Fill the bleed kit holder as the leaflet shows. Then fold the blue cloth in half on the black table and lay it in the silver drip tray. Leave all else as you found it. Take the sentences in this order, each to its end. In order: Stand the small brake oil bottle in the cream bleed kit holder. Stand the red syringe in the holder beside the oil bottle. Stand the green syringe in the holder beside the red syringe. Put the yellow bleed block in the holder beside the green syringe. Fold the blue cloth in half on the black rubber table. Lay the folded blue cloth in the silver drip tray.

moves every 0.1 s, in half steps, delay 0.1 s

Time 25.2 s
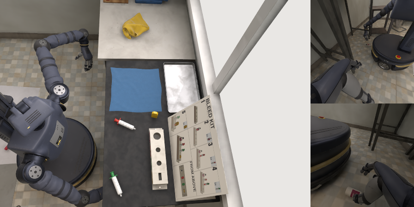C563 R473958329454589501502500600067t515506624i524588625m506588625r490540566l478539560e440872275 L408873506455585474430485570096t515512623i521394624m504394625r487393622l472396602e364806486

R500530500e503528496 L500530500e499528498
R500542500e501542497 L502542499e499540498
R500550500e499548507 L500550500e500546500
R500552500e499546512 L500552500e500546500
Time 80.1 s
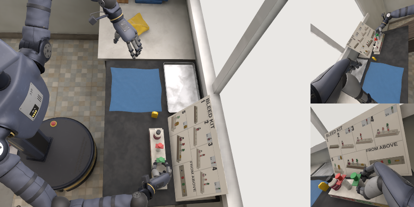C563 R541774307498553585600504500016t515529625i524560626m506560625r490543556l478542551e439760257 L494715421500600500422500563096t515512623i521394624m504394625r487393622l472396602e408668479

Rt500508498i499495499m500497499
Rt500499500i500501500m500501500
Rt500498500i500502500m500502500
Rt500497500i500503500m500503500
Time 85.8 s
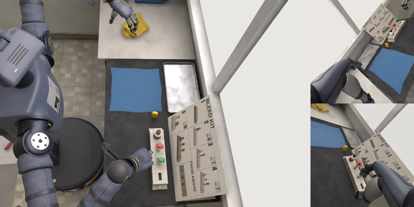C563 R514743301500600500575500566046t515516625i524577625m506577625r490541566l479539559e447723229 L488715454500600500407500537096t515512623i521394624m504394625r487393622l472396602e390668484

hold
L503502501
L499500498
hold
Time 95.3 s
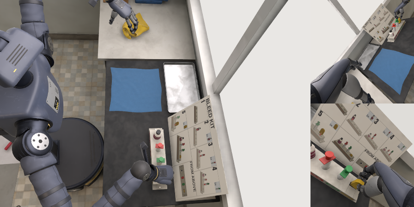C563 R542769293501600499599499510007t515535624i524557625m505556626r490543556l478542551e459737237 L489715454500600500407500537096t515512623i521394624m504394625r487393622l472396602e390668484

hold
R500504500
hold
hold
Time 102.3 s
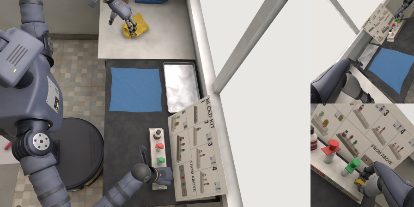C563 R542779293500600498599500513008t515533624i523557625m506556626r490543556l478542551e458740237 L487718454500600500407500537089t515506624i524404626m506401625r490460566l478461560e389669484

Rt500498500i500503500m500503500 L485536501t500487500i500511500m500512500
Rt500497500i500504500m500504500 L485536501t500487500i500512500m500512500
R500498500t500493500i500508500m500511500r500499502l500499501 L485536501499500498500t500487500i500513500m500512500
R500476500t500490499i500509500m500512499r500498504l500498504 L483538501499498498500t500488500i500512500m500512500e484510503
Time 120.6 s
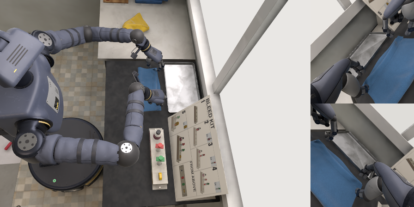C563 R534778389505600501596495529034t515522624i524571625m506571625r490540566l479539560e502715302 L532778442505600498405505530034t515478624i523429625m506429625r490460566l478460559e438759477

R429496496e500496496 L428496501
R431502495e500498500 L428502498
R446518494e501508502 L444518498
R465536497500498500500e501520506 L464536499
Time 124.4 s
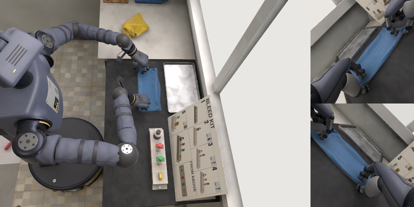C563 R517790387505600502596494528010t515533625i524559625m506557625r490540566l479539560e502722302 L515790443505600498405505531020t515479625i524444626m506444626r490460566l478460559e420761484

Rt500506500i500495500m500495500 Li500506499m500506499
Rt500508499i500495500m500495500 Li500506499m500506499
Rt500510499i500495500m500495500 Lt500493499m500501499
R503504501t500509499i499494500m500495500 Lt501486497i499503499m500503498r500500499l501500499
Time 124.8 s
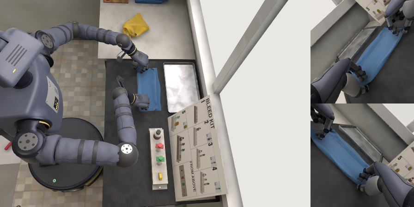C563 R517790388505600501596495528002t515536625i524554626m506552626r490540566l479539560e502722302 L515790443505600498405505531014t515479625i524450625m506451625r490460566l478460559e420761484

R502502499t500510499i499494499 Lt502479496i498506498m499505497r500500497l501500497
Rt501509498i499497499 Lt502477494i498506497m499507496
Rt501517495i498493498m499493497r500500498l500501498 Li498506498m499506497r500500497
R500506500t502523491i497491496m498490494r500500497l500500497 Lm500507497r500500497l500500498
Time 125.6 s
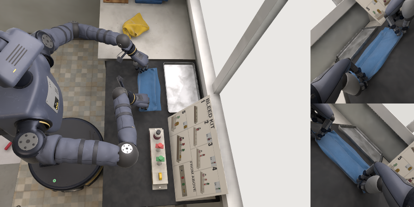C563 R517789388505600501596495527000t514538626i525549625m503549626r490540563l479539556e502722302 L516790443505600498405506531000t515468624i522454624m506454624r490460561l479460555e420761484

Rr500500497l500500498 Lr500499497l500499498
Rt501525491l500500498 Li498508497l500499498
R500504500r500501497l500501498 Lt501482495
Rl500501498 Lr500499499
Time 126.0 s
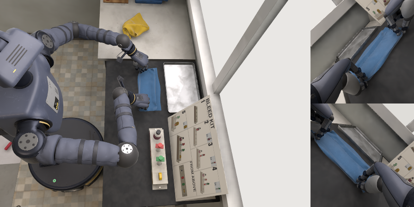C563 R518789388505600501596495527000t516538626i525549625m508550627r491540559l479539553e502722302 L516790443505600498405506531000t515468624i522454624m507454624r490459557l479458552e420761484

Ll500500499
Rr499501498l500501499 Lr499499499
Rl500501499 Lr499499499
L501506502
R500500500r500502499l500501499 L501504502r500499499
R502494499 L501498502
R506480499 L505480502r500499500
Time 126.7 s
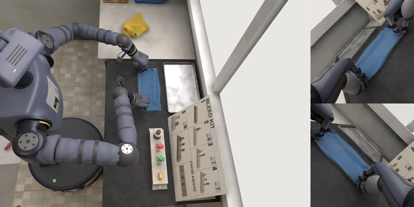C563 R518789388505600501596495527000t516538626i525549625m508550627r490542556l478542551e502722302 L516790443505600498405505531000t515468624i522454624m507454625r490457556l478458550e420761484

R509462500499500498500 L510460502
R512450501 L512446501501500497500
R512448501 L509444500
R509456500501500497500e499470498 L507454501501500497500
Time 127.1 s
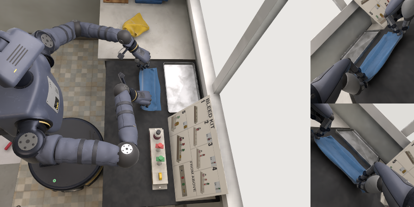C563 R520781388506600501596494527000t516538626i525549625m508550627r490543556l478542551e502718301 L518781443506600498405506531000t515468624i522454624m507454625r490457556l478458550e423759485

R506468499 L507468501
R504482500 L504482500
R503490501 L502490499
hold
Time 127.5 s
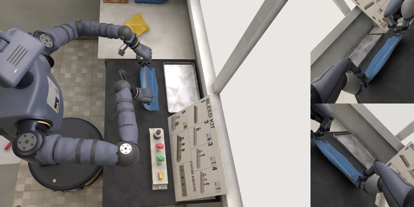C563 R521774388507600501596493527000t516538626i525549625m508550627r490543556l478542551e502713301 L519775443507600499405507531000t515468624i522454624m507454625r490457556l478458550e426757485

hold
hold
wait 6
R495514498 L496512500t501485495i499505498m499504497l500500501
R490528498 L491524500t500497498i502491501m500490500r500500503
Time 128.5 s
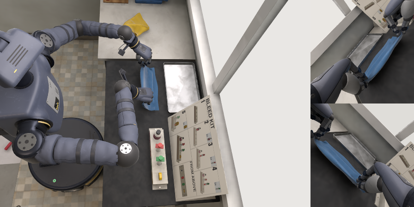C563 R521775388507600501596493527000t516538626i525549625m508550627r490543556l478542551e502713301 L519775443507600499405507531000t515468624i522454624m507454625r490457556l478458550e426757485

R488534499 L489528501498500501500t500510500i502478503m500476501r500502505l501502504
R488534499499500503500 L489528501499500503500t499516501i502472502m501473501r500503508l501502505
R488532499 L488530499i500480500m499478500
R488532499501500502500 L488528499i499488498r500501505l500501503
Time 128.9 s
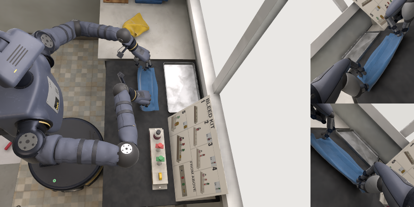C563 R519782388506600501596494527000t516538626i525549625m508550627r490543556l478542551e502717301 L517781443506600498405506531032t515478624i525431627m507430626r490459562l479460555e423758485

R488528499e499512507 L490524498m499496500r500500502
R491522500 L493520499i500497500r500500502l500500502
R496516500 L495514498r500500501
L497506499501500502500l501500502
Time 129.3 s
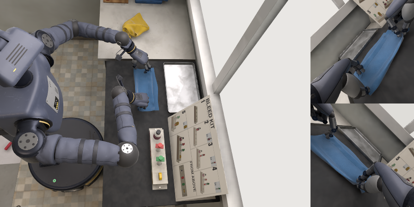C563 R516788388505600501596495527000t516538626i525549625m508550627r490543556l478542551e502720302 L515786443506600498405506531045t515483625i524423625m506423625r490460566l478461558e420759485

R500502500
L500500500
Ll500500501
hold
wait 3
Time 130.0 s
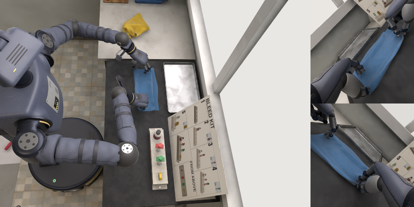C563 R516788388505600501596495527000t516538626i525549625m508550627r490543556l478542551e502721302 L514787443505600499405505531045t515483625i524423626m506423625r490460566l479461560e419759485

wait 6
L488490497500496500500
L477484493500490500500
L476496491500490500500
L481508493500494500500
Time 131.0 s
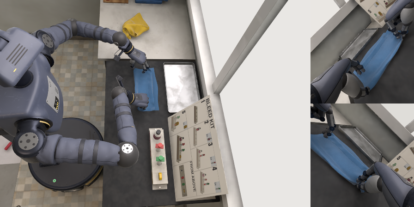C563 R516788388505600501596495527000t516538626i525549625m508550627r490543556l478542551e502721302 L511785442505600499404505527045t515483625i524423626m506423625r490460566l479461560e418758486

L489510496500496500500
L496506500
L497502499
hold
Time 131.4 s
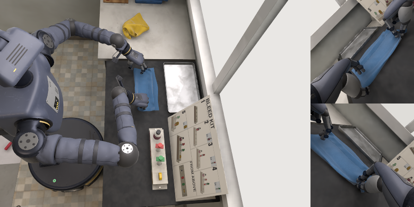C563 R516788388505600501596495527000t516538626i525549625m508550627r490543556l478542551e502721302 L509786442505600499403505524045t515483625i524423626m506423625r490460566l479461560e415759486

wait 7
L500502500
L502508504
L501514506498500501500
L500516504
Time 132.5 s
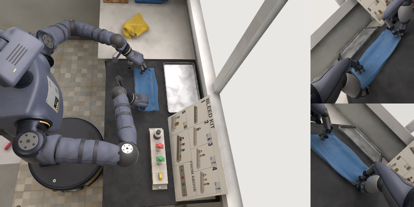C563 R516788388505600501596495527000t516538626i525549625m508550627r490543556l478542551e502721302 L509787442505600499403505524045t515483625i524423626m506423625r490460566l479461560e415759486

L501514502
hold
L500506500
hold
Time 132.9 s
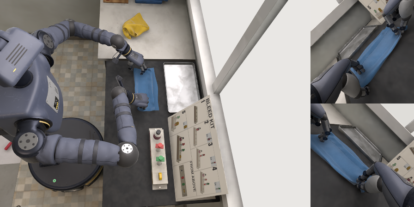C563 R516788388505600501596495527000t516538626i525549625m508550627r490543556l478542551e502721302 L509790442505600498403505524045t514483625i524423626m506423625r490460566l479461560e414759486

L500504500t501499500
L504504498
L505504497t501499499
L507504497t501498499
L512504497t501496499
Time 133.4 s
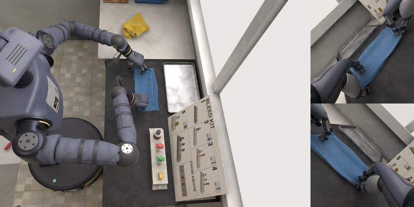C563 R516788388505600501596495527000t516538626i525549625m508550627r490543556l478542551e502721302 L510790442504600498403505524047t515485625i524423626m506423625r490460566l479461560e415760486

L512504497
L510504498t501496500
Lt500495500
hold
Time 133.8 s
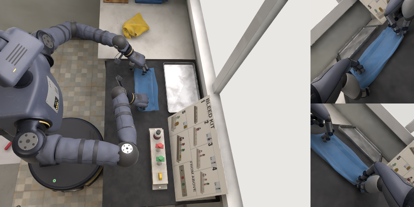C563 R516788388505600501596495527000t516538626i525549625m508550627r490543556l478542551e502721302 L512790442504600498403505524047t515485624i524423626m506423625r490460566l479461560e417761485

Lt500494500
Lt500493500
hold
Lt500492500i500506500m500505500
Lt500494500
Li500506500m500505500
Lt500494500i500506500m500505500
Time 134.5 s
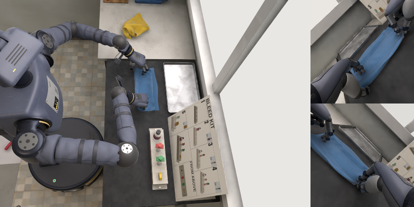C563 R516788388505600501596495527000t516538626i525549625m508550627r490543556l478542551e502721302 L512790442504600498403505524041t515483625i524428626m506427625r490460566l479461560e417761485

Li500506500m500505500
Li500506500m500505500
Lt500492500i500506500m500505500
Li500506500m500505500
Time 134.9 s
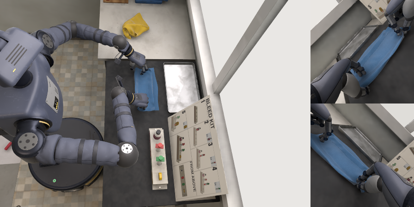C563 R516788388505600501596495527000t516538626i525549625m508550627r490543556l478542551e502721302 L512790442504600498403505524034t515483625i524435626m506433625r490460566l479461560e417760485

Lt500491499i500507500m500505500
Lt500489499i500507500m500505500
L502504499t500489499i500507500m500505500
L502504499i500507499m500505499
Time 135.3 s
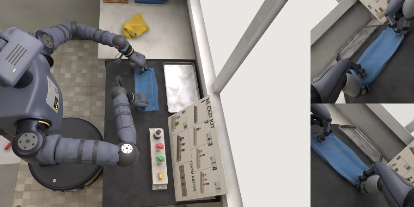C563 R516788388505600501596495527000t516538626i525549625m508550627r490543556l478542551e502721302 L512790442504600498403505524024t515480625i524442626m506439626r490460566l479461560e417761485

Lt500492499i500507499m500506500
L502506499t500492499i500506499m500505500
Lt500492499i499505499m500505500
Lt500492500m500506500
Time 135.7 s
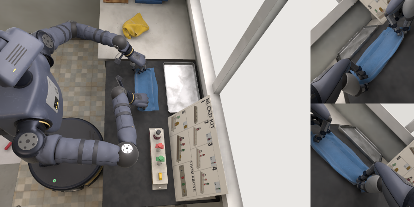C563 R516788388505600501596495527000t516538626i525549625m508550627r490543556l478542551e502721302 L512790442505600498403505524011t515474625i524450625m506445626r490460566l479461560e417761485

Lt500491500m500505500
Lt500490499m500505500
L502506499t500488499m500504500
Lt500487498
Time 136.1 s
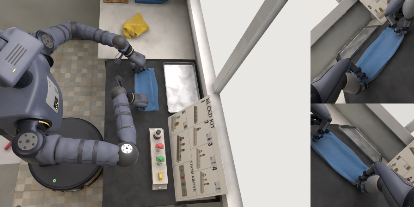C563 R516788388505600501596494527000t516538626i525549625m508550627r490543556l478542551e502721302 L512790442504600498403505524005t515472626i523454624m506451626r490460566l479461560e417761485

Lt500488498
Lt500487498
Lt500488497i499502499m499503498
Lt501481494i498505498m499506496r500500497l500500498
L502506499t502475491i497509496m499509494l501500497
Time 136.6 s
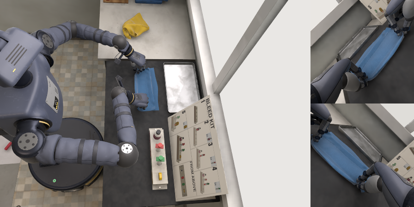C563 R516788388505600501596494527000t516538626i525549625m508550627r490543556l478542551e502721302 L512790442505600498403505524000t515467626i524452625m506452626r490460566l479461560e417761485

Lt502475491m499510495r500500497
Lm498509495r500500497l501499497
L502504499r500500497
Lr500500497l500500498
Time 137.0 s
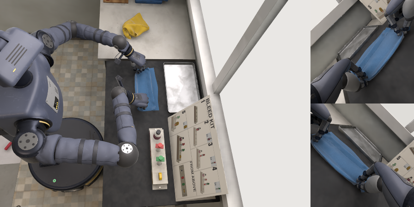C563 R516788388505600501596495527000t516538626i525549625m508550627r490543556l478542551e502721302 L512790442505600498403505524000t516466626i524453625m507453626r490460563l479461557e417761485

Lr500500497l500500498
Ll500500498
Lr500499497l500499498
Ll500499498
hold
R502500499 Lr500499499l500499499
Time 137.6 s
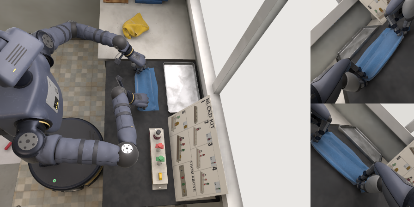C563 R516788388505600501596495527000t516538626i525549625m508550627r490543556l478542551e502721302 L512790442505600498403505524000t514465626i524453625m504453625r490459558l478459552e417761485

R502498499 L501500502l500499499
R503490501 L503492501r500499499
R507476501 L507474501501500497500r499499499
R513462500 L509458500
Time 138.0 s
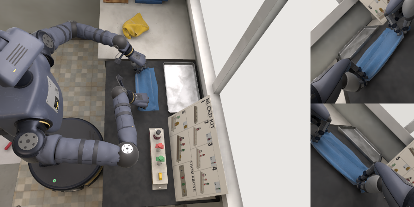C563 R517787388505600501596495527000t516538626i525549625m508550627r490543556l478542551e502721302 L512788442505600498403505524000t514465626i524453625m504453625r490458557l478458551e417760485

R516454501499500498500 L512448501r499499499
R514454502 L512448501499502498500
R512462501501500497500e499472498 L510458502
R509474500 L505470502501500497500r500499500
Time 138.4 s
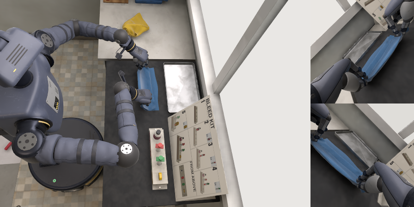C563 R520777388506600501596494527000t516538626i525549625m508550627r490543556l478542551e502716301 L515778442506600498403507525000t514465625i524453625m504453625r489458556l478458551e422758485

R504486500 L503484501
R502494499 L502494499
R502498499 L502498499
hold
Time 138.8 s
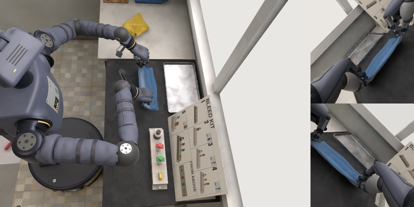C563 R521774388507600502596493527000t516538626i525549625m508550627r490543556l478542551e502713301 L516774442507600499403507525000t514465625i524453625m504453625r490457556l478458551e424757486

hold
hold
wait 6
R496514500 L495512498
R490528498 L488524499499500503500t502485495i499501499m502503497r500501501l500501501
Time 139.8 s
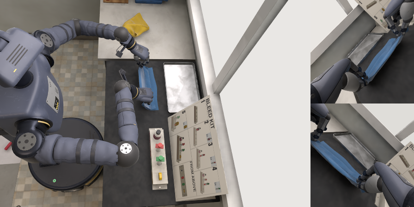C563 R521775388507600502596493527000t516538626i525549625m508550627r490543556l478542551e502713301 L516775442507600499403508525000t514465625i524453625m504453625r490457556l478458551e424757486

R488534499499500503500 L488528499t501503498i501485502m502487500r500502505l501503503
R488534499 L488528499t501516499i502473502m502475501r500501506l501502507
R488532499 L488530499t500521500i500474500m501478500r500501505l501501505
R488532499501500502500 L488528499501500502500i499483499m501481500r500500502l500500503
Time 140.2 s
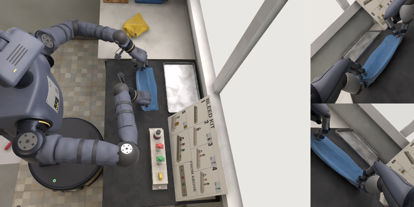C563 R518783388506600501596494527000t516538626i525549625m508550627r490543556l478542551e502718301 L513782442506600498403506525030t515476624i525430627m506432626r490459562l479461557e419759486

R490528498 L490524498t500507500m500492499r500500502l500500502
R492524497 L493520499r500500502
R496516500 L496512500m500499500
R496508500e501496502 L497506499r500500502l501500501
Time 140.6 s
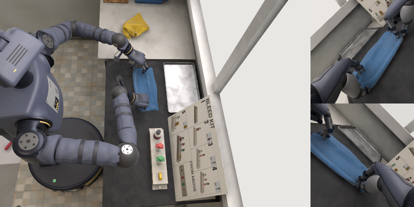C563 R517788387505600501596495527000t516538626i525549625m508550627r490543556l478542551e502721301 L511786442505600498403506525044t515483624i524423625m506424625r490459564l478461558e417759486

Re501492502
Lr500501501
Lr500501501
hold
hold
